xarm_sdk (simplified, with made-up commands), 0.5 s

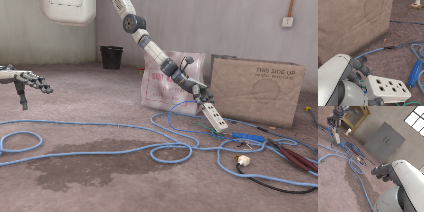R 422 -61 121, 29 53 -80, 28 75 60, 96, tips 15 -12 123, 21 106 124, 4 106 125, -13 107 122, -28 104 102. L 420 578 96, 54 25 -80, 39 -92 -3, 23, tips 18 -25 124, 17 -81 126, 6 -45 63, -10 -43 56, -22 -42 51. Camera 1246 157 329, -93 25 -26, 24 97 7
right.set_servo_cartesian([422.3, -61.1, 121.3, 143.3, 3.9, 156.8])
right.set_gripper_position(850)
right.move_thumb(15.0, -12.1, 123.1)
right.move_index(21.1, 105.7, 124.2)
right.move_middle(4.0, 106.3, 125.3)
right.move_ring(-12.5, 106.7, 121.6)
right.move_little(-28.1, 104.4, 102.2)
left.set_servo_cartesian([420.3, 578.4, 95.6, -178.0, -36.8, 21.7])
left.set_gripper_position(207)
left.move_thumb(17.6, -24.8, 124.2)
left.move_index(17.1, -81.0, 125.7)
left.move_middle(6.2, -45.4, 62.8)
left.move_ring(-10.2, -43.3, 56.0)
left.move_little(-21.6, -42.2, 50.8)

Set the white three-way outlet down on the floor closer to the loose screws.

right.move_thumb(14.9, -12.0, 123.1)
right.move_ring(-12.6, 106.7, 121.6)
left.set_servo_cartesian([440.6, 554.1, 96.2, -178.1, -36.8, 21.6])
left.set_gripper_position(72)
left.move_thumb(22.0, -60.1, 110.0)
left.move_index(19.9, -42.3, 114.2)
left.move_middle(6.3, -45.4, 62.7)
left.move_ring(-10.4, -43.5, 55.8)
left.move_little(-21.2, -42.2, 50.7)
